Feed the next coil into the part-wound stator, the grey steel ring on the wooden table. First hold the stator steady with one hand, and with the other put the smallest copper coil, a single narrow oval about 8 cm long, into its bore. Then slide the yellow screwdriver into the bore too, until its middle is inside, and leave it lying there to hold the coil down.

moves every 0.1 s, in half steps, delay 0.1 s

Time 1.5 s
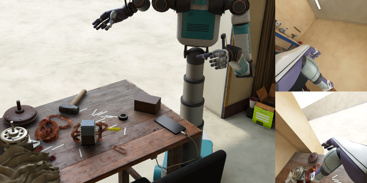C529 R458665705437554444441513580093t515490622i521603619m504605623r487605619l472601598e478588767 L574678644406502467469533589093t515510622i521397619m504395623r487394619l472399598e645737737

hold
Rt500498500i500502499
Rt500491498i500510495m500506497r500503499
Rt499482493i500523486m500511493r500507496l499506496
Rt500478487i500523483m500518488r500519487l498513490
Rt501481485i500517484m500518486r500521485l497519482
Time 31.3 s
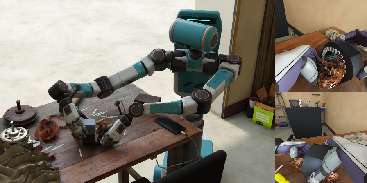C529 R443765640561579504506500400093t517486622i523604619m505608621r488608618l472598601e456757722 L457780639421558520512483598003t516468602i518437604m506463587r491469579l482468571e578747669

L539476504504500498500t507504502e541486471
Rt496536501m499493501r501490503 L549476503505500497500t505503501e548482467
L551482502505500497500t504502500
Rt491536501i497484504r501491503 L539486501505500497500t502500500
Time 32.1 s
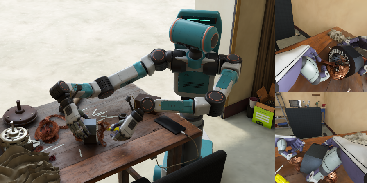C529 R444765639561579503505499400093t520486622i523604619m505608621r488608619l472598601e456758723 L470774639422558522511479597004t520469604i518438605m506463586r491469579l482468571e592745660

Rt489536501 L498502501
L497502499501502497500t499501500i500497501
L494504497497506495500t499505500i499494501
Rt490537501m501493501r502490503 L489508492492512493500t499509500i499491501
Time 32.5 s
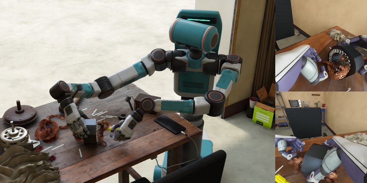C529 R444765639561579503505499400093t518486622i523604619m505608622r488608618l472598601e456758723 L470775639423559523512479597003t518468604i518436605m506463586r491469579l482468571e592745660

L484514488487518489500t499509500i499492500
L482514485484522484500
L480514484481526483500
L480516484481526483500
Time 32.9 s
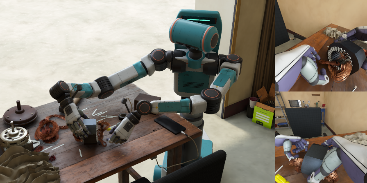C529 R444765640561579503505499400093t517486621i523603619m506608622r489608618l472598601e456758723 L466778637434570527527489595017t517478604i517427605m506463586r491469579l482468571e586742663

L478518485481526483500
L477518487482524485500
L480522493484518488500
L484526500489512492500
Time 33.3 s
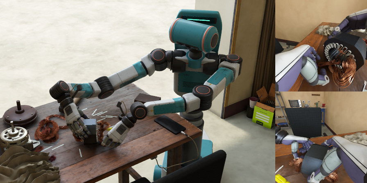C529 R444765640561579503505499400093t517486621i523603619m506608622r489608618l472598601e456758723 L463782634447580528542496591017t517478604i517427605m506463586r491469579l482468571e579741667

L486526503491506496500
Rt493538501m499493501 L490520503495504498500
L494512501497502499500
hold
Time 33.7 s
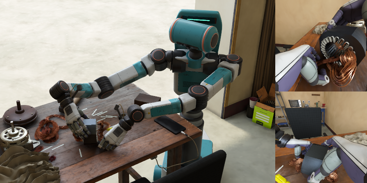C529 R444765640561579503505499400093t516486621i523603619m506608622r489608618l472598601e456758723 L461786635450583526546500589017t517478604i517428605m506463586r491469579l482468571e574743672

Li499498501
hold
Lt500498500i499500501
Rt494538500i496486503r501491503 Lt500495500i500504501
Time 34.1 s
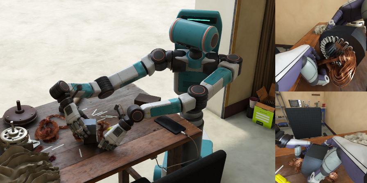C529 R444765640561579503505499400093t516486621i523603619m506608621r489608618l472598601e456758723 L461786635450583526546500589017t517478604i517428605m506463586r491469579l482468571e574743672

hold
L500508500
Rt495538501i497484504r501489504 Lt500497500i500504500
Rr501487504 Li500504500
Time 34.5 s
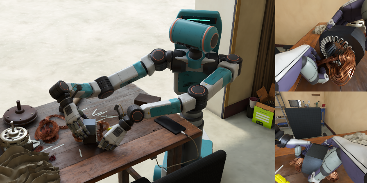C529 R444765640561579503505499400093t516487622i523605618m506609621r489609618l472598601e456758723 L460786634450583526546500589011t517473604i518431605m506464586r491469579l482468571e574743672

L500508500i500504500
Lt500498500i500504500
Lt500497500i501504500
Lt500497500i501504500
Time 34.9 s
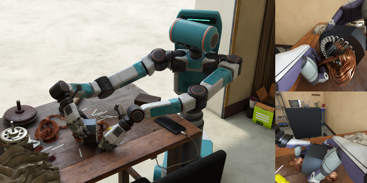C529 R444765640561579503505499400093t516487622i523604619m506609621r489609618l472598601e456758723 L461786634450583526546500589005t518470604i518436605m506464586r491469579l482468571e573743672

L500508500t500497500i501505500
Rt497538501i496484504m499492502r501489504 Lt500497500i501505499
Lt499497500i500505499
Lt499497500i500505498
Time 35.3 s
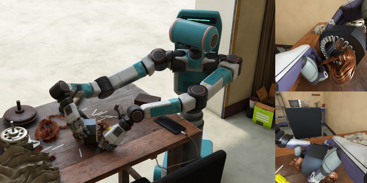C529 R444765640561579503505499400093t516487622i523604619m506609621r489609618l472598601e456758723 L461786635451583526546500589001t518468604i519440605m506464586r491469579l482468571e573743672

Lt499496500i500505498
L499508498t500496500i501505498
Lt500495500i501505498
L499502498501492502500i501505498
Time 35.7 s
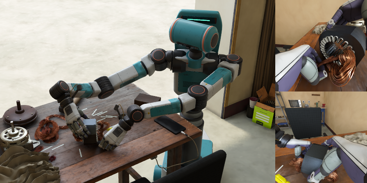C529 R444765640561579503505499400093t517487622i523604619m506608622r488608618l472598601e456758723 L461786635451583526546500589000t518465604i519443604m506464585r491469579l482468571e573743672

L500494500503486501500t500495499i501505498
L502486504507478501500i500501499
L507480508509472500500t500496499
Rt493538500r502489503 L509482509510468501500
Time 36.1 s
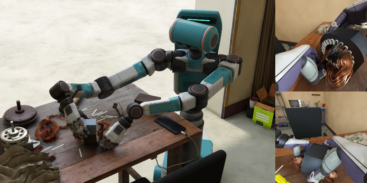C529 R444765640561579503505499400093t518487622i523604619m506608622r488608619l472598601e456758723 L461783635447582521532496595000t518461605i519444604m506464585r491469579l482468571e574740670

L511484508508468502500t500497499
L506490503505480502500t500497499
L501496502i500501499
Lt500497499
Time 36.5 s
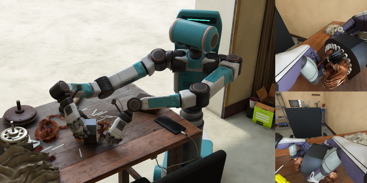C529 R444765640561579503505499400093t518487622i523604619m506608622r489608618l472598601e456758723 L463781636443581516517493598000t517460605i519443604m506464586r491469579l482468571e575739669

L497500499500500500500
Li500501499
Rt492539500r502490503 L500502500
L498506501493506499500
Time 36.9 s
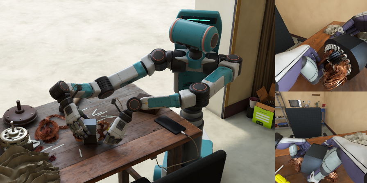C529 R444765640561579503505499400093t518487622i523604619m506608622r489608618l472598601e456758723 L462781636443580516517493598000t517460605i519442604m506464586r491469579l482468571e575739670

L497508499484510500500i500501499
L495510498479512500500e508514498
L491508500481512503500
L485502501491508509500t501497497i501506497m500501499r500500498l501500499
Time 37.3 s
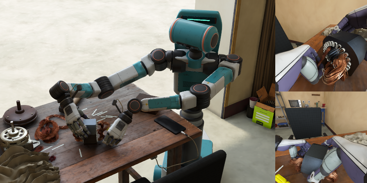C529 R444765640561579503505499400093t517487622i523604619m506608622r489608618l472598601e456758723 L461783636443582510525506597000t517459605i519441604m506464586r491469579l482468571e576741669

L481492503503502514500t501492494i502510494m500502496r500501496l501501496
L494484501513498511500l502501496
L507478496516494505500t501493495i502508495m500502496r500501496l502501496
L511476494521490505500t501494496i502507496m500502496r500501496l502501496
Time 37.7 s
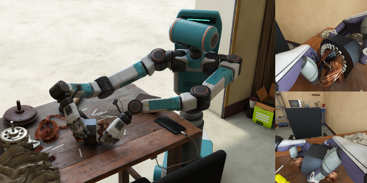C529 R444765640561579503505499400093t517487622i523604619m506608622r489608618l472598601e456758723 L460779636437577514524502597000t518459603i519443603m506465582r492470575l483469566e577742668

L504480500523490508500t500495497i501506497m501501496r500501496l501501496e508488493
L501484502524488510500t500495497m501501496r500501496l501501496e506490494
L498486501523488513500i500505497m500501496r500501496l501501496
L493490504521488514500m500501496r500501496
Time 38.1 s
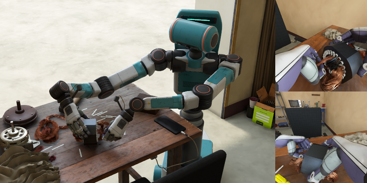C529 R444765640561579503505499400093t517487622i523604619m506608622r489608618l472598601e456758723 L461775637431570521517488598000t518460604i519444603m507467578r492471572l484470562e579740667

L487496505517490514500t500495497m500501496r500501496l500500498
L481502508513492511500m500501496r500501496
L483508507510492510500m500500496r500501496l500499499
L483510507510496510500r500500496l500499499
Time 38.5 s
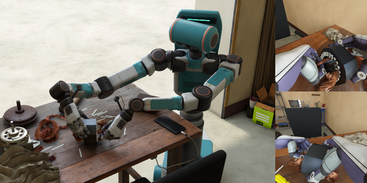C529 R444765640561579503505499400093t517487622i523604619m506608622r489608618l472598601e456758723 L458774638424560523511477597000t518460604i520444603m507468573r492472568l484470559e578742668

L483512507507498508500
L489510504503498505500m500500499l500499499
Lr500499497
L497504499500500500500i500504498
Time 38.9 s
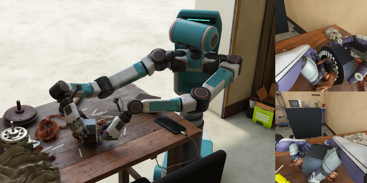C529 R444765640561579503505499400093t515487622i523604619m506609622r489609618l472598601e456757723 L455775639420555524511474596000t518460604i520444603m507468570r492472565l483469556e576745670

Rt497539500
hold
Li501504498
Rt499539500 L500504500t500499499i500501499m500500503r500500502l500500502
